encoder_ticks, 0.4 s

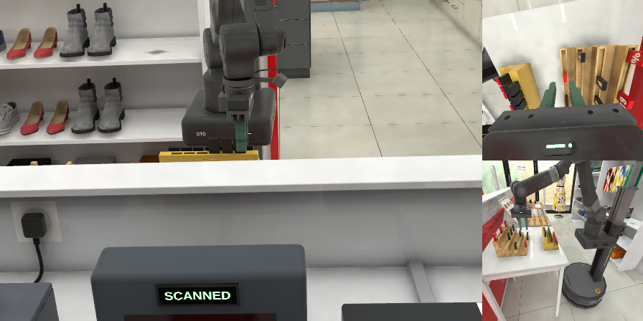R joints -16 43 72 0 65 -73, 620 97 182, 0 0 -100, 100 -1 0, 26. Torso joints 475. Base. Camera 2020 252 751, -91 -10 -40, -9 99 -5
1860,2539,2863,2046,2791,1221,26,475,0,0,2048

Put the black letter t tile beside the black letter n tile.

1842,2657,2743,2045,2787,1245,26,475,0,0,2048
